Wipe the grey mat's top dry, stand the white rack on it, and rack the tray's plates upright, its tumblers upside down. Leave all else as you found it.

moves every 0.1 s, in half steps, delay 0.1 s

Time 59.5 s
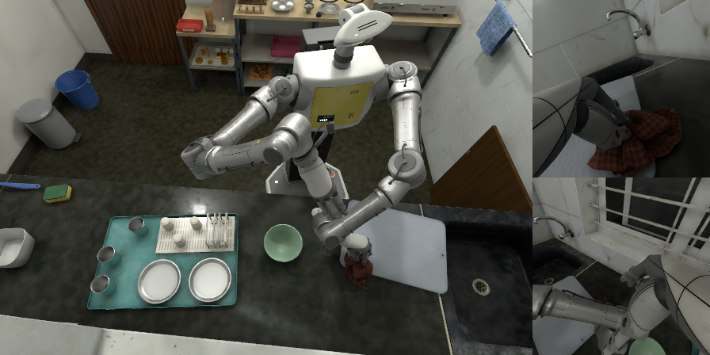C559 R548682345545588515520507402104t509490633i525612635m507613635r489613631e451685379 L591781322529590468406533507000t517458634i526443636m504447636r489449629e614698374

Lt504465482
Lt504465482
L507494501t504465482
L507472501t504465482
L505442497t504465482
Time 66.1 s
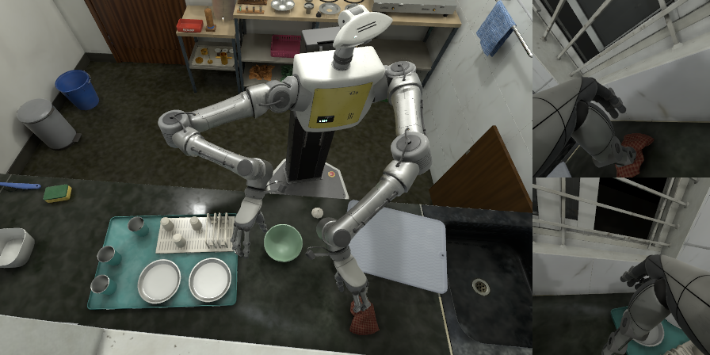C559 R490731326517587453441471424104t509490633i525612635m507613635r489613631e423693417 L564748285510592462448538577059t512487634i525411636m507412635r490457571e609677375

B488487478
B478479463
B470471450
B462465439
B457460430
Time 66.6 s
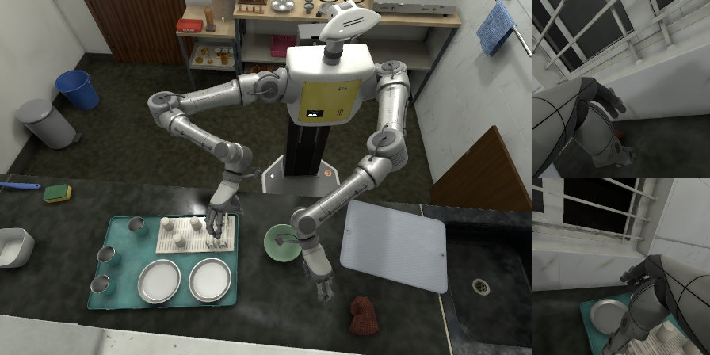C559 R464729346511587451433470432104t509490633i525612635m507613635r489613631e409692438 L532747296505592460458538582059t512487634i525411636m507412635r490457571e590677378

R487510494 B454457425
B455456423
B455458425
B455461428
B460465437
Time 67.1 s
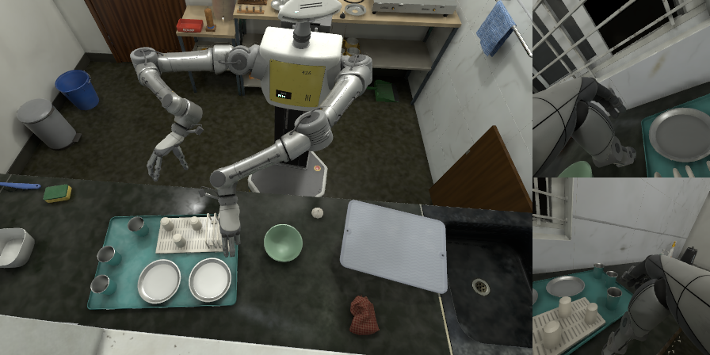C559 R406730401498587450418470452104t509490633i525612635m507613635r489613631e379693502 L459747334495592460481538590059t512487634i525411636m507412635r490457571e538677398

B470470447
B478478461
B486486476
B494495490
hold
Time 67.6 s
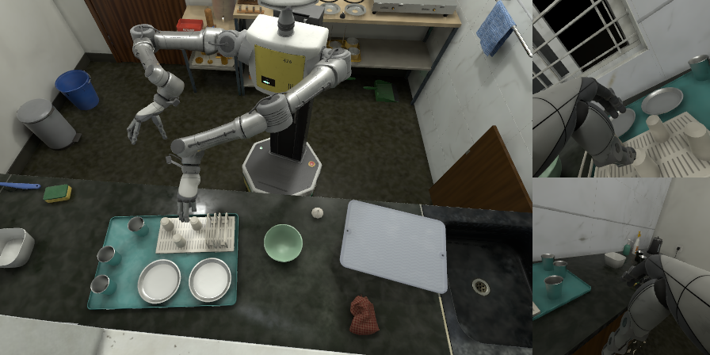C559 R381730437491587451411471465104t509490633i525612635m506613635r489613631e370693546 L424748363489592462495538592059t512487634i525411636m507412635r490457571e509677417

hold
hold
hold
hold
hold
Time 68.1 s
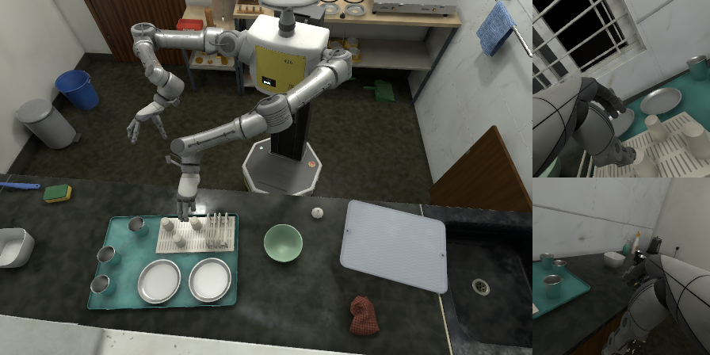C559 R381731436491587451411471465104t509490633i525612635m506613635r489613631e370693548 L424748363489592462495538592059t512487634i525411636m507412635r490457571e509677418

hold
hold
hold
L505500504
L511510506503502503500
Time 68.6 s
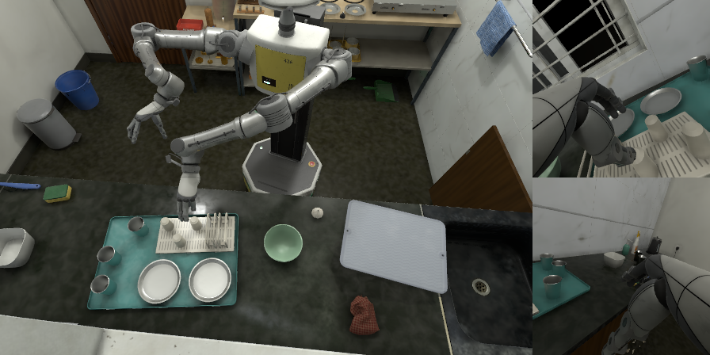C559 R382731436491587451411471465104t509490633i525612635m506613635r489613631e370693548 L424748363489592462495538592059t512487634i525411636m507412635r490457571e509677418

L515520507507502503500
L518526507510502503500
L515524507509502505500
L511514506
hold
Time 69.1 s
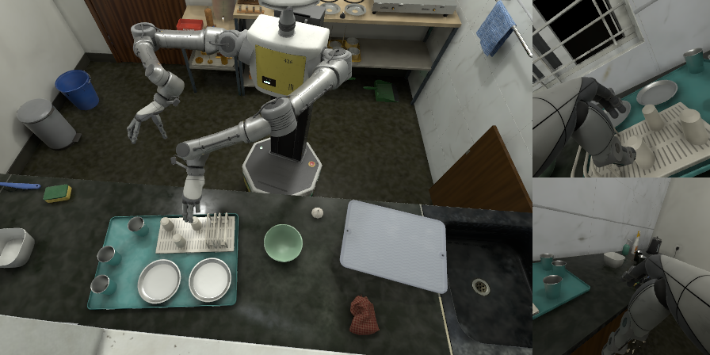C559 R382731436491587451411471465104t509490633i525612635m506613635r489613631e370693548 L427754364486594468495532595059t512487634i525411636m507412635r490457571e512678414

L504498501
hold
L504502501
L505514497497498497500
L506530492493498497500
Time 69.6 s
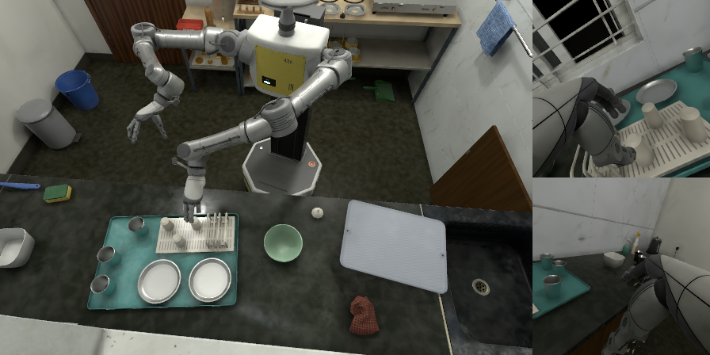C559 R382731436491587451411471465104t509490633i525612635m506613635r489613631e370693548 L427755365486594468495532595059t512487634i525411636m507412635r490457571e513679414

L505546491491498495500
L505556491493498497500
L505556494494498498500
L504548495
L501540498
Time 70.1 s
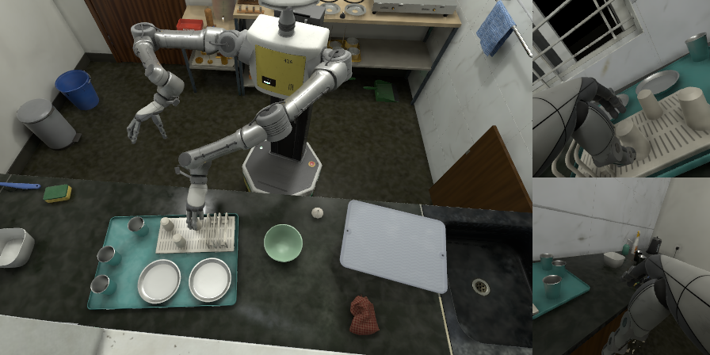C559 R381731436491587451411471465104t509490633i525612635m506613635r489613631e370693548 L428768362490592462495538593059t512487634i525411636m507412635r490457571e508688417

L501534498
L503522500
hold
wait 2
L503496503
hold
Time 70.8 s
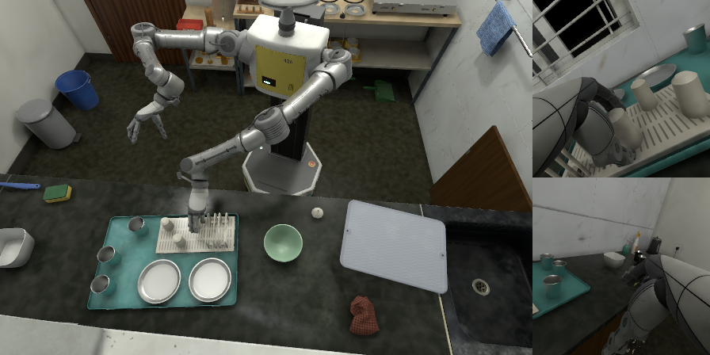C559 R382731436491587451411471465104t509490633i525612635m506613635r489613631e370693548 L428774361490592462495538592059t512487634i525411636m507412635r490457571e507694419

L502496504
hold
L503496503
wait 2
Lt501495500i500503500m500503500
Lt501494500i500505500m500505500
Lt501494500i500505500
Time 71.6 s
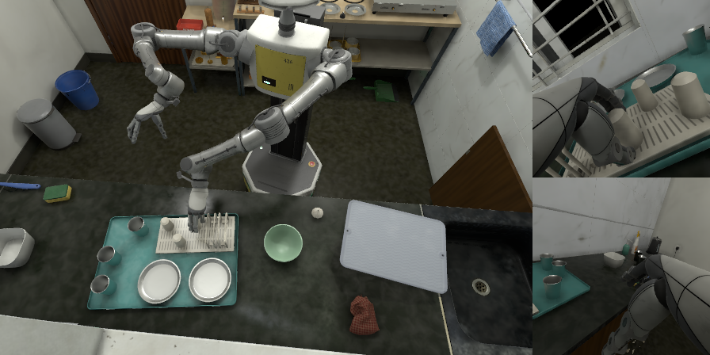C559 R382731436491587451411471465104t509490633i525612635m506613635r489613631e370693548 L427774361490592462495538592056t513485634i525413636m507413635r490457571e507694419

Lt501496500i500505500m500505500
Lt501497500i500505500m500505500
Lt500497500i500505500m500505500
Lt500497500i500505500m500505500
Lt500497500i500505500m500504500
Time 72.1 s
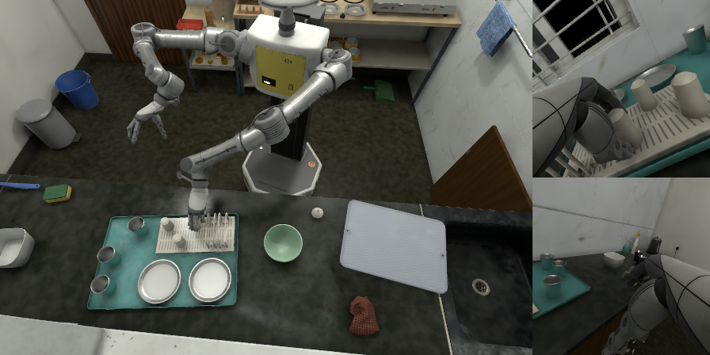C559 R382731436491587451411471465104t509490633i525612635m506613635r489613631e370693548 L427774361490592462495538592042t514479634i525421636m507421635r490457571e507694419

Lt500502500i500505500m500504500
Li500506500m500504500
Li500500499m500505500
Lm500505500
Lt500493499i500505499m500502499
Lt502479496i499513498m500508497r500499497
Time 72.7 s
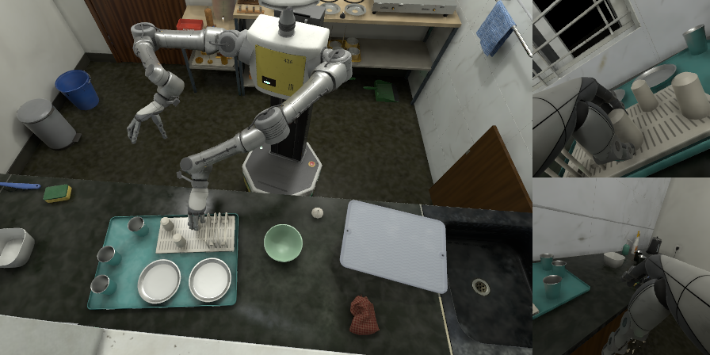C559 R382731436491587451411471465104t509490633i525612635m506613635r489613631e370693548 L427774361490592462495538592039t513481634i526425635m507428636r490457571e507694419

Lt502477495m500509496r500500497
Lt502475495i498513497m500511496r500500497
L503486503t502474494i498514496m499512495r500500497
L503468503t502473493i498516495m499513495r500500497
L503442500t502471492i498517495m499514495r500500497
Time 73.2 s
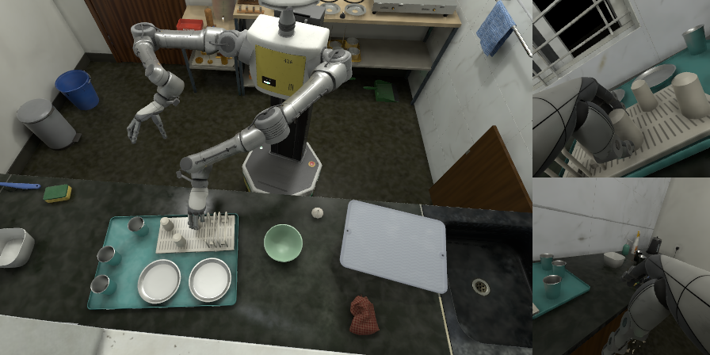C559 R381731436491587451411471465104t509490633i525612635m506613635r489613631e370693548 L427773362490592462495537593034t514478634i526428635m506429635r490456567e507693419

L503418500t503467490i497518494m500515494r500500497
L505400504t504463488i497519494m500515494r500499497
L507394503t504461486i497519493m500515493r500499497
L524410502499508502500t504461486
L554442503500520500500t504462486m499516493r499499498
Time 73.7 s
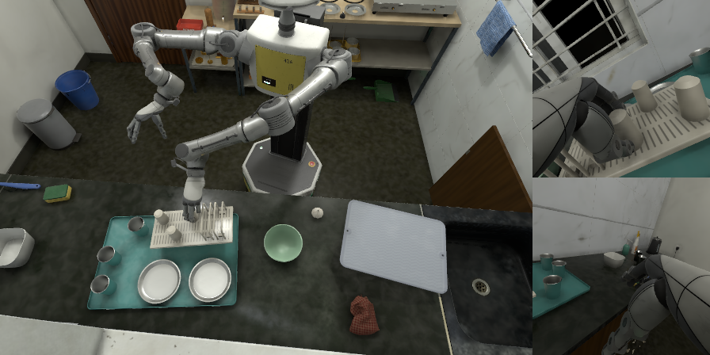C559 R381731436491587451411471465104t509490633i525612635m506613635r489613631e370693548 L428751362489592462495538593032t514478634i527429635m507430635r490455562e510679416

L581470502500530500500t504462487i496520493
L593490503500534500500t504462487r500498499
L596500506500536500500t504462487
L595504507500536500500t504462487r500499500
L595504507500536500500t504462487m500515494
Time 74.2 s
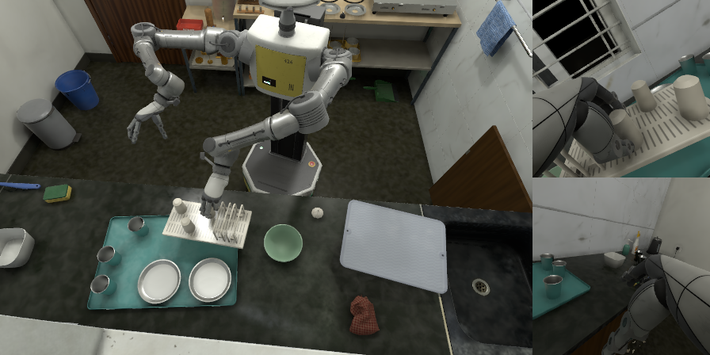C559 R382731436491587451411471465104t509490633i525612635m506613635r489613631e370693548 L448747363479592466521538590032t514478634i526429635m506430635r489453560e534662404

L594504505500536500500t504462487
L591504505502534501500t504462487
L590504504502534501500t504462486
L579502505500530500500t504462486
L560500505500522500500t504462487
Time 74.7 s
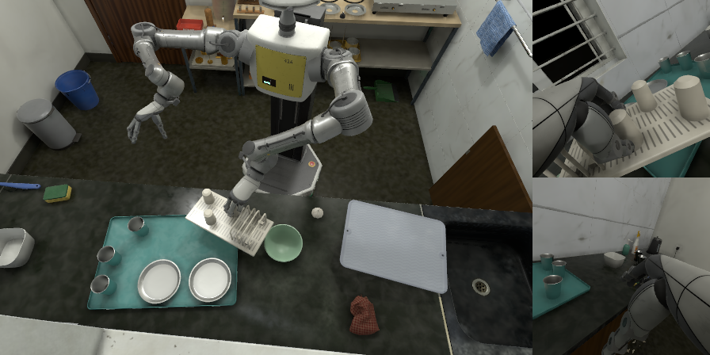C559 R382731436491587451411471465104t509490633i525612635m506613635r489613631e370693549 L470748364469592474547538579032t514478634i526429635m507430635r489453560e563657398

L537500505500514500500t504462487
L517498501t504462487
Lt504462487
L502496501t504462487
Lt504462487
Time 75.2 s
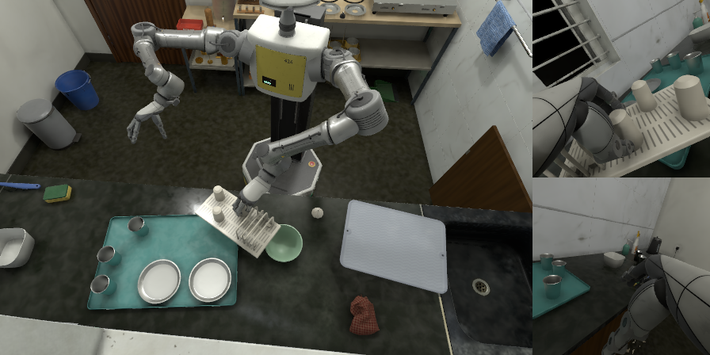C559 R381731436491587451411471465104t509490633i525612635m506613635r489613631e370692549 L476749365468592477554538575032t514477634i526429635m507430635r489453560e574657398

Lt504462487
Lt504462487
Lt504462487 B499506504
Lt504462487 B498516512
Lt504462487 B497528521
Lt504462487 B496539529
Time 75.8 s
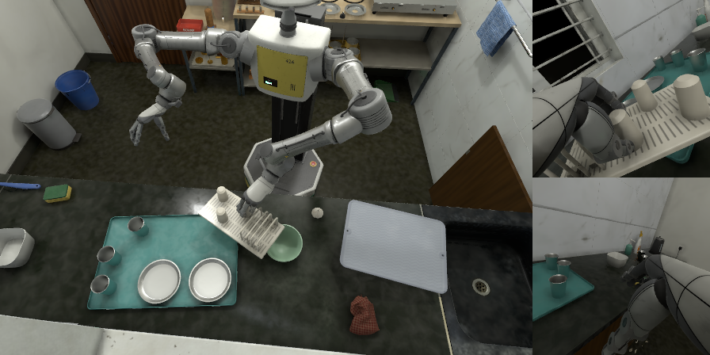C559 R386731432492587451412471463104t509490633i525612635m506613635r489613631e372693546 L483749363469592476553537576032t514477634i526429635m507430635r489453560e579657397

Lt504462487 B495549537
Lt504462487 B493556543
Lt504462487m499515494 B492562548
Lt504462487i496521493 B491566551
Lt504462487 B491569553
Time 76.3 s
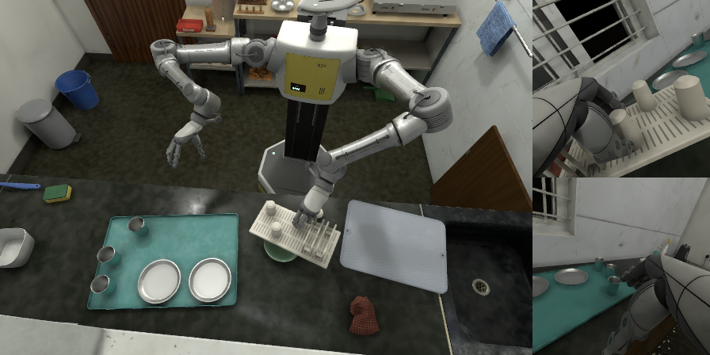C559 R431731405499587450418471450104t509490633i525612635m506613635r489613631e397693518 L536749351472592472541537583032t514477634i526429635m506430635r489453560e622657399

Lt504462487 B491569552
Lt503462486 B491567551
Lt503462486 B492562548
Lt503462486m500514494 B493555543
Lt503462486 B494547536
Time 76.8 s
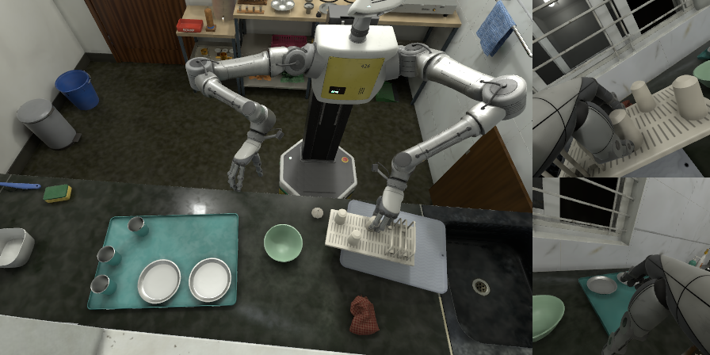C559 R490730383508587451429470436104t509490633i525612635m507613635r489613631e436692487 L603749348477592468525538589032t514477634i525428636m506430635r489453560e678657411

Lt503462487 B496538529
Lt503462487 B497527521
Lt503462487 B499515512
Lt503462487
Lt503462487i497522492
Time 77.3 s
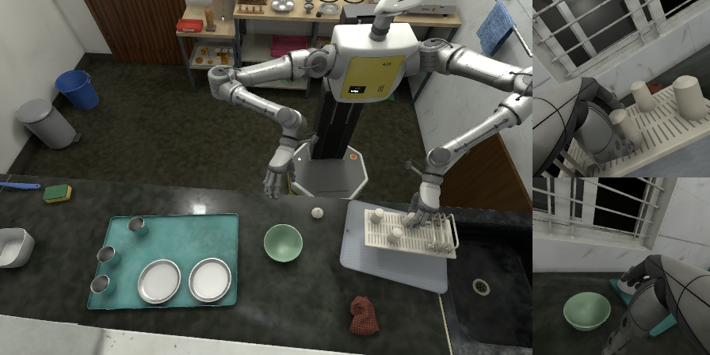C559 R517730376511587452434470431104t509490633i525612635m507613635r489613631e458693473 L633749351480592466518538591032t514477634i525428636m506430635r489453560e706657421

Lt503462487m500514495
Lt503462487
Lt502462487
Lt502462487
Lt502462487
